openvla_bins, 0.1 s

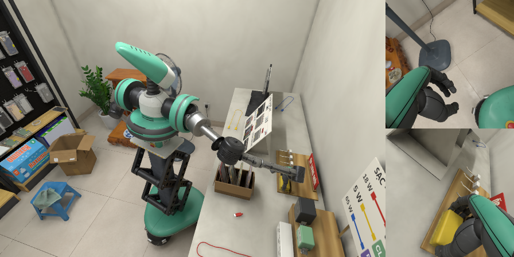R 494 290 1081, 5 78 62, 29 -60 74, 72, tips 15 3 124, 21 90 125, 4 90 125, -13 90 121, -27 85 109. L -292 197 1790, 10 93 35, -38 36 -85, 17, tips 15 -31 124, 24 -62 125, 6 -62 125, -10 -40 66, -21 -39 60. Base. Camera 1828, -5 -77 -63

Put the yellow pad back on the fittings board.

128 128 128 128 128 128 198 128 127 128 128 129 128 128 129 128 128 128 128 128 129 128 128 128 128 128 128 128 46 128 128 128 128 128 128 128 128 128 128 128 128 128 128 128 128 128 128
